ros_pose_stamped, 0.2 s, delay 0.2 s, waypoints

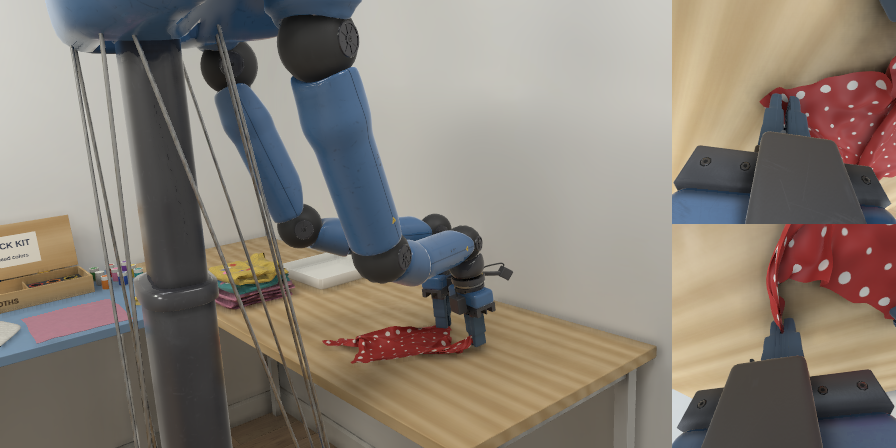R 506 -9 824, 14 0 -99, 0 100 0, 3. L 509 121 823, 3 -4 -100, -87 -49 0, 8. Base. Camera -304 -1041 1368, 42 88 -20, 89 -44 -7
right_pose: {position: {x: 0.5058, y: -0.0089, z: 0.8240}, orientation: {x: 0.002, y: 0.998, z: 0.002, w: 0.069}}
right_gripper: {position: 0.0026}
left_pose: {position: {x: 0.5092, y: 0.1210, z: 0.8232}, orientation: {x: 0.864, y: -0.503, z: 0.022, w: 0.012}}
left_gripper: {position: 0.0075}
base: {forward: 0.0000, left: 0.0000, turn_left: 0.000}

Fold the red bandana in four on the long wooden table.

right_pose: {position: {x: 0.5055, y: -0.0083, z: 0.8243}, orientation: {x: 0.007, y: 0.998, z: 0.000, w: 0.070}}
right_gripper: {position: 0.0054}
left_pose: {position: {x: 0.5098, y: 0.1210, z: 0.8210}, orientation: {x: 0.864, y: -0.503, z: 0.022, w: 0.013}}
left_gripper: {position: 0.0088}
base: {forward: -0.0003, left: 0.0004, turn_left: 0.000}
